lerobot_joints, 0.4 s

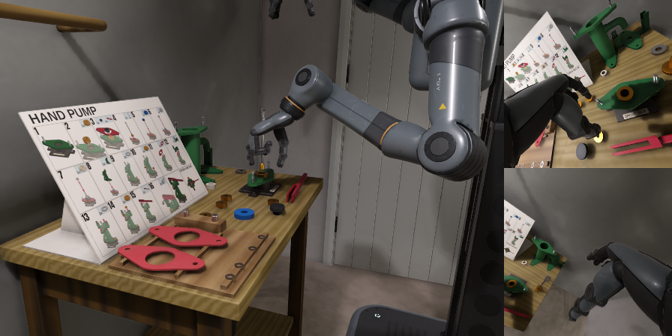R joints 98 64 -56 129 84 -98 86, 473 -39 482, 0 0 -100, 100 0 0, 96, tips 17 -13 122, 29 106 123, 6 107 125, -18 107 121. L joints -11 28 -27 132 -9 -85 51, 438 222 95, -1 0 -100, -95 -31 1, 36, tips 17 -13 123, 27 -86 125, 6 -44 75, -13 -40 66. Torso joints 652. Base. Camera 98 1086 326, 39 -88 -26, -91 -41 1
{"right_j1.pos": 98.3, "right_j2.pos": 63.7, "right_j3.pos": -55.9, "right_j4.pos": 128.7, "right_j5.pos": 84.3, "right_j6.pos": -97.8, "right_j7.pos": 85.7, "right_grip.pos": 100, "right_thumb_x.pos": 16.8, "right_thumb_y.pos": -12.7, "right_thumb_z.pos": 121.9, "right_index_x.pos": 29.1, "right_index_y.pos": 106.0, "right_index_z.pos": 123.5, "right_middle_x.pos": 5.6, "right_middle_y.pos": 107.0, "right_middle_z.pos": 124.6, "right_ring_x.pos": -18.0, "right_ring_y.pos": 106.8, "right_ring_z.pos": 121.1, "left_j1.pos": -11.0, "left_j2.pos": 28.1, "left_j3.pos": -26.8, "left_j4.pos": 132.0, "left_j5.pos": -8.8, "left_j6.pos": -85.5, "left_j7.pos": 51.4, "left_grip.pos": 37, "left_thumb_x.pos": 16.9, "left_thumb_y.pos": -12.7, "left_thumb_z.pos": 123.5, "left_index_x.pos": 27.1, "left_index_y.pos": -86.0, "left_index_z.pos": 125.1, "left_middle_x.pos": 5.6, "left_middle_y.pos": -43.7, "left_middle_z.pos": 74.7, "left_ring_x.pos": -13.1, "left_ring_y.pos": -39.9, "left_ring_z.pos": 66.3, "t1.pos": 651.6, "forward.pos": 0.0, "left.pos": 0.0, "turn_left.pos": 0.0}

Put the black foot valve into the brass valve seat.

{"right_j1.pos": 98.2, "right_j2.pos": 63.8, "right_j3.pos": -55.9, "right_j4.pos": 128.7, "right_j5.pos": 84.3, "right_j6.pos": -97.8, "right_j7.pos": 85.7, "right_grip.pos": 100, "right_thumb_x.pos": 16.8, "right_thumb_y.pos": -12.7, "right_thumb_z.pos": 121.9, "right_index_x.pos": 29.1, "right_index_y.pos": 105.9, "right_index_z.pos": 123.5, "right_middle_x.pos": 5.6, "right_middle_y.pos": 107.0, "right_middle_z.pos": 124.6, "right_ring_x.pos": -18.0, "right_ring_y.pos": 106.8, "right_ring_z.pos": 121.1, "left_j1.pos": -26.7, "left_j2.pos": 35.9, "left_j3.pos": -14.8, "left_j4.pos": 134.7, "left_j5.pos": 1.5, "left_j6.pos": -68.4, "left_j7.pos": 42.3, "left_grip.pos": 27, "left_thumb_x.pos": 17.0, "left_thumb_y.pos": -16.2, "left_thumb_z.pos": 123.4, "left_index_x.pos": 26.6, "left_index_y.pos": -76.7, "left_index_z.pos": 125.2, "left_middle_x.pos": 5.6, "left_middle_y.pos": -43.7, "left_middle_z.pos": 75.7, "left_ring_x.pos": -13.1, "left_ring_y.pos": -39.9, "left_ring_z.pos": 67.3, "t1.pos": 652.0, "forward.pos": 0.0, "left.pos": 0.0, "turn_left.pos": 0.0}
